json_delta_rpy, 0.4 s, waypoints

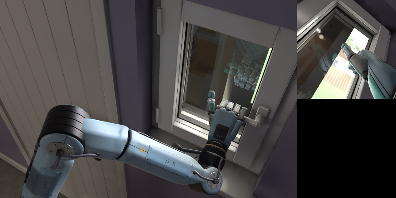R 666 -461 1515, 95 8 -31, 31 1 95, 0, tips 64 96 79, 23 48 68, 5 49 63, -12 48 64, -29 52 77. Camera 19 -575 2205, 59 35 -73, 51 -86 -1

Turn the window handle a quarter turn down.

{"arm": {"position": {"x": 1.3, "y": 0.0, "z": -0.5}, "rotation": {"roll": 0.0, "pitch": 0.0, "yaw": -0.1}, "thumb": {"thumb_x": -0.7, "thumb_y": 0.2, "thumb_z": -0.1}, "index": {"index_x": -0.1, "index_y": -0.4, "index_z": -3.6}, "middle": {"middle_x": 0.0, "middle_y": 0.8, "middle_z": -3.3}, "ring": {"ring_x": 0.0, "ring_y": -0.2, "ring_z": -2.3}, "little": {"little_x": 0.0, "little_y": -0.9, "little_z": -0.9}}}
